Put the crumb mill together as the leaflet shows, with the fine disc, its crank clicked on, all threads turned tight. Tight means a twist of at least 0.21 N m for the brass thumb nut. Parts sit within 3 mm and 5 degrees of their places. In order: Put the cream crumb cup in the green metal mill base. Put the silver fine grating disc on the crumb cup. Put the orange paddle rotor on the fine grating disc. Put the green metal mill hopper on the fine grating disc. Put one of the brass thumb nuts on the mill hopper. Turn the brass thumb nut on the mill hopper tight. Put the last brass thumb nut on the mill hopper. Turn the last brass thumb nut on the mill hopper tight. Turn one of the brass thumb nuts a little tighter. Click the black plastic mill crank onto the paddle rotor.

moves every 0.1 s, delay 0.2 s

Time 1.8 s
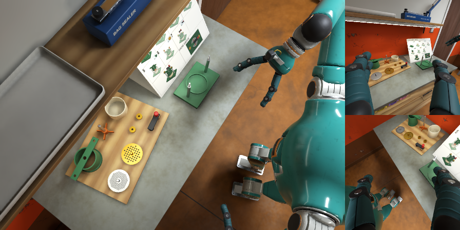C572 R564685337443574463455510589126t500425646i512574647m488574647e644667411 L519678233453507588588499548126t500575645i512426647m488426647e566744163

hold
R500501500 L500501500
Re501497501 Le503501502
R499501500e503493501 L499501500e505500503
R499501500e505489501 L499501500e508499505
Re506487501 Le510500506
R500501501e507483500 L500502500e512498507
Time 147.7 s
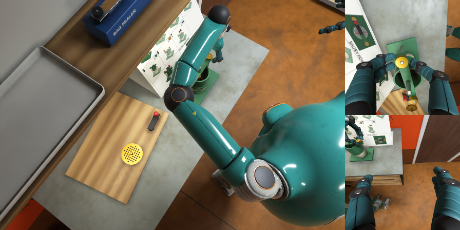C572 R642685403441571540556500583126t500425646i512574647m488574647e721702373 L538723387501600500570499428033t500525645i512476647m488476647e504674321

L500500501499440500500
L499500501500439500500
L499500501500440500500
L499500501499441500500
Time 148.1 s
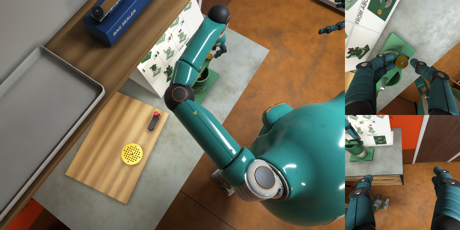C572 R642685403441571540556500583126t500425646i512574647m488574647e722702373 L537723388501600499599500511033t500526645i512476647m488476647e505673321

L499500500499440500500
L499500500500440500500
L499499500500440500500
L498499499499440500500
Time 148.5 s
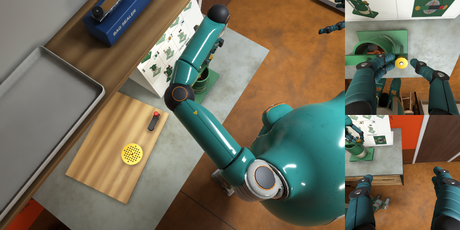C572 R642685403441571540556500583126t500425646i512574647m488574647e721702373 L537723388501600500554500584033t500526645i512476647m488476647e505673321

L498500499499440500500
L499501499499439500500
L500500499499440500500
L500500499499440500500
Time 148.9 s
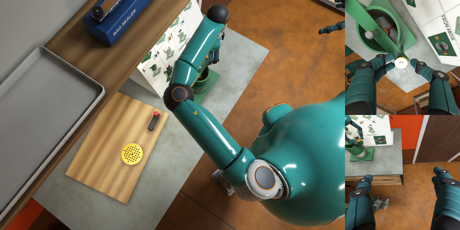C572 R642685403441571540556500583126t500425646i512574647m488574647e721702373 L536723388501600500467500594033t500526645i512476647m488476647e504672321

L500500499500440500500
L501500498500440500500
L501500499499440500500
L501500499499441500500t500498500i500503500m500502500
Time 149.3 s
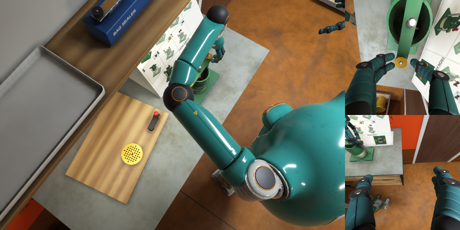C572 R642685403441571540556500583126t500425646i512574647m488574647e722702373 L536723387500600500406500533033t500526645i512476647m488476647e504671320

L501500499500453500500t500489500i500511500m500511500
L500500499500469500500t500498500i500502500m500502500
L500500500500483500500t500499500i500502500m500501500
Lt500498499i500502499m500502499
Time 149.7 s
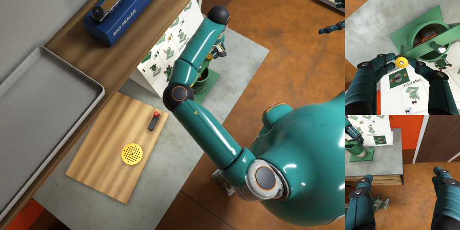C572 R642685403441571540556500583126t500425646i512574647m488574647e721702373 L537723387500600500411500454026t500522645i512479647m488479647e504670320

Lt500492498i500506498m500507498
Lt500489496i500509497m500509497
L500500500500502500500t500489496i500509497m500509497
L499500500500520500500m500508498
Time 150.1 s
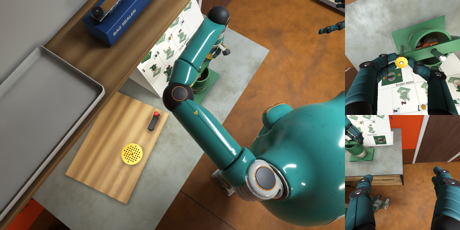C572 R642685403441571540556500583126t500425646i512574647m488574647e721702373 L537723387500600500419500441021t500519645i512481646m488481646e504669320

L499500501500544500500
L499500501500557500500
L499500501500559500500
L499500501501561500500
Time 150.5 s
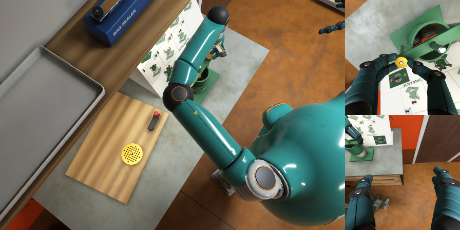C572 R642685403441571540556500583126t500425646i512574647m488574647e722702373 L537723387500600500405500470019t500518645i512482646m488482646e504670320

L499500501501560500500
L499500501500560500500
L500501501500561500500
L500501501501561500500
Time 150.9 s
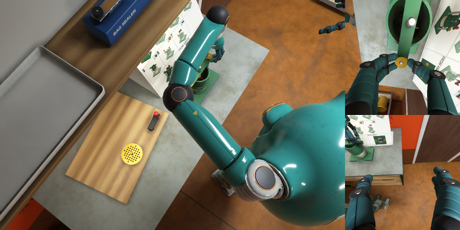C572 R642685403441571540556500583126t500425646i512574647m488574647e722702373 L536723388501600500416501555019t500518645i512482646m488482646e504671320

L500501501501560500500
L500501500501560500500
L500501500501560500500
L500501500501560500500
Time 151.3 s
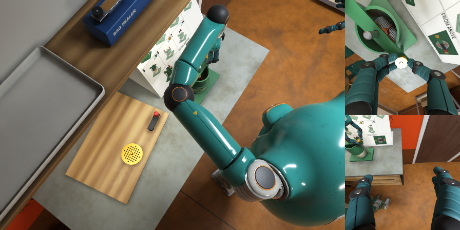C572 R642685403441571540556500583126t500425646i512574647m488574647e722702373 L537723388501600500492500600019t500518645i512482646m488482646e504672321

L500501500501560501500
L500501500501561501500
L500501500500560500500
L500501500500560500500
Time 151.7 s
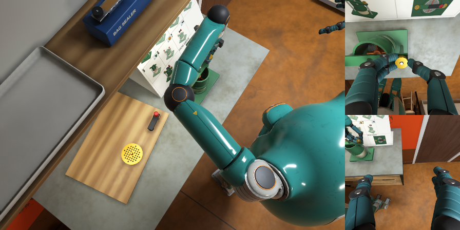C572 R642685403441571540556500583126t500425646i512574647m488574647e722702373 L537724388500600500572500569019t500518645i512483646m488482646e504673321

L500501499501561500500
L500500499501561500500
L500500499500560500500
L499501499500560500500
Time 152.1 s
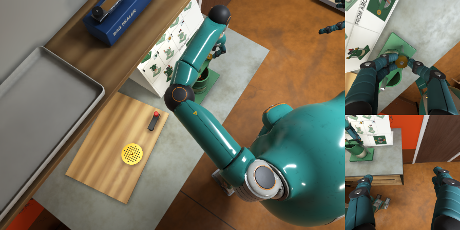C572 R642685403441571540556500583126t500425646i512574647m488574647e722702373 L537724388500600500599500486019t500519645i512483646m488483646e504674321

L499501499501561499500
L499500499501561499500
L499500499500559500500t500491497i500506498m500506498
L499500500500547500500t500496499i500503499m500502499
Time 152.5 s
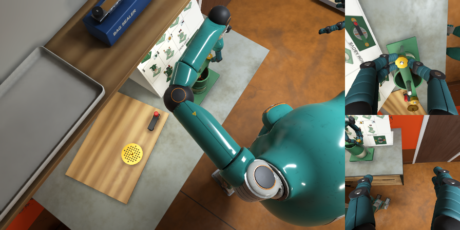C572 R642685403441571540556500583126t500425646i512574647m488574647e721702373 L537724387500600500550500414018t500518645i512483646m488483646e504674321

L500500500500531500500t500501500i500501500m500499500
L500500500500517500500t500502500i500499500m500497500
Lt500504500i500497500m500496500
Lt500504500i500496500m500495500
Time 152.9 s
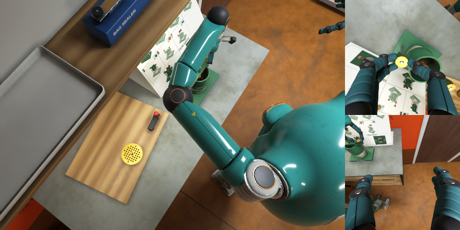C572 R642685403441571540556500583126t500425646i512574647m488574647e721702373 L537724387501600500485500401019t500519645i512482646m488483646e504675321

hold
L501500500500498500500t500502500m500497500
L501500500500480500500t500502500i500498500m500498500
L501500500500457500500
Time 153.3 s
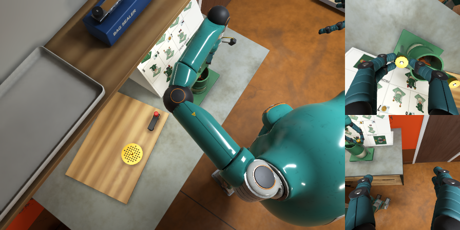C572 R642685403441571540556500583126t500425646i512574647m488574647e722702373 L537724387501600499479500402028t500523645i512478646m488478646e504675321

L500500501500444500500m500499500
L500500501499440500500i500499500
L501500501499440500500
L501500501499440500500t500501500
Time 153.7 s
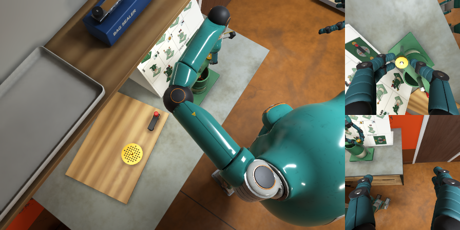C572 R642685403441571540556500583126t500425646i512574647m488574647e721702373 L537724387501600500532500405031t500525645i512476646m488476646e504674321

L500500501500440500500
L499500501500439500500
L499500501500440500500
L499500501499440500500
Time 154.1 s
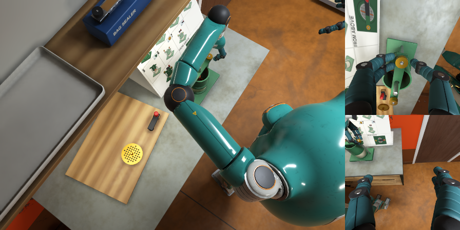C572 R642685403441571540556500583126t500425646i512574647m488574647e721702373 L538724388501600500594499465032t500526645i512476646m488476646e504674321

L499499501499440500500
L499500501499440500500
L499500501500440500500
L499500500500440500500
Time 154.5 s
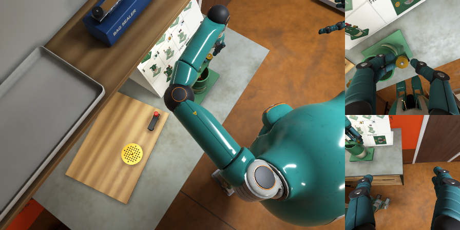C572 R642685403441571540556500583126t500425646i512574647m488574647e721702373 L537723388501600500586500551033t500526645i512476646m488476646e504673321

L499500499499440500500
L499500499499441500500
L499500500499453500500
L499500500500469500500
